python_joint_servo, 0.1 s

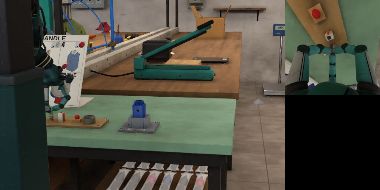R joints -30 26 60 -40 -80 -96, 507 171 37, 0 0 -100, -67 75 0, 9, tips 0 -13 135, 11 6 135, -11 6 135. Torso joints 757. Base. Camera -844 -527 393, 94 27 -20, 27 -96 -2
arm.servo_j([-0.532, 0.456, 1.045, -0.695, -1.390, -1.676])
arm.gripper.move(0.009)
arm.move_thumb(0.000, -0.013, 0.135)
arm.move_index(0.011, 0.006, 0.135)
arm.move_middle(-0.011, 0.006, 0.135)
torso.move(0.757)
base.move(0.000, 0.000, 0.000)

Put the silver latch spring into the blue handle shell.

arm.servo_j([-0.529, 0.441, 1.141, -0.687, -1.450, -1.730])
arm.gripper.move(0.000)
arm.move_thumb(0.000, -0.009, 0.132)
arm.move_index(0.005, 0.002, 0.132)
arm.move_middle(-0.005, 0.003, 0.130)
